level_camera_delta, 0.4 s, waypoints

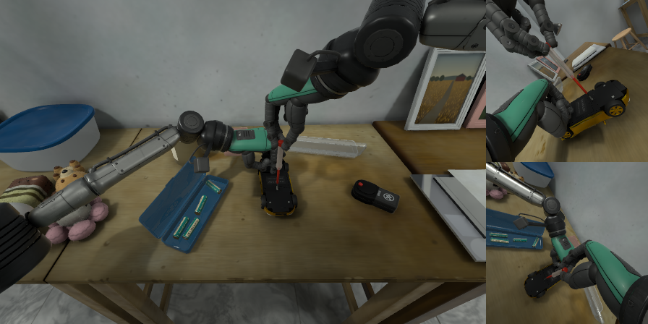R 67 237 320, -1 100 1, -58 -1 81, 3, tips 15 38 124, 24 55 125, 6 55 124, -10 43 56, -22 42 51. L 68 362 378, 47 88 5, -88 48 -6, 0, tips 21 -44 80, 18 -41 122, 6 -44 75, -10 -40 66, -22 -38 60. Base. Head 5 25. Camera 416, -2 67 75, 100 2 0

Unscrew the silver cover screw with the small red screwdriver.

R501502503499424500497t502510497i498492497m500496498r500500500l500500500 L499505501500500500500t500500500i499500500m500500500r500500501l500500500 B500500500 E499500
